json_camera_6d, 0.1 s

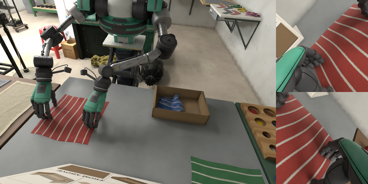R -399 85 710, -6 76 65, 6 65 -76, 60, tips 15 9 124, 21 85 126, 4 84 125, -12 85 122, -27 84 111. L -199 117 687, -5 76 65, 39 -58 71, 60, tips 15 -9 124, 21 -84 125, 4 -85 125, -12 -85 121, -27 -87 109. Base. Camera 1357, 5 -76 -65
{"right": {"position": [-0.399, 0.085, 0.710], "rotation": [0.997, 0.008, 0.081, 0.057, 0.648, -0.759], "gripper": 0.060, "thumb": [0.015, 0.009, 0.124], "index": [0.021, 0.085, 0.126], "middle": [0.004, 0.084, 0.125], "ring": [-0.012, 0.085, 0.122], "little": [-0.027, 0.084, 0.111]}, "left": {"position": [-0.199, 0.117, 0.687], "rotation": [-0.918, -0.291, 0.268, 0.392, -0.579, 0.715], "gripper": 0.060, "thumb": [0.015, -0.009, 0.124], "index": [0.021, -0.084, 0.125], "middle": [0.004, -0.085, 0.125], "ring": [-0.012, -0.085, 0.121], "little": [-0.027, -0.087, 0.109]}, "base": [0.000, 0.000, 0.000]}

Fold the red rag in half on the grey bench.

{"right": {"position": [-0.400, 0.088, 0.712], "rotation": [0.997, 0.008, 0.081, 0.056, 0.661, -0.748], "gripper": 0.051, "thumb": [0.015, 0.014, 0.124], "index": [0.021, 0.080, 0.126], "middle": [0.004, 0.079, 0.125], "ring": [-0.012, 0.080, 0.122], "little": [-0.028, 0.087, 0.110]}, "left": {"position": [-0.199, 0.119, 0.687], "rotation": [-0.918, -0.291, 0.268, 0.392, -0.581, 0.713], "gripper": 0.050, "thumb": [0.015, -0.015, 0.124], "index": [0.021, -0.079, 0.125], "middle": [0.004, -0.080, 0.125], "ring": [-0.012, -0.080, 0.121], "little": [-0.027, -0.082, 0.109]}, "base": [0.000, 0.000, 0.000]}
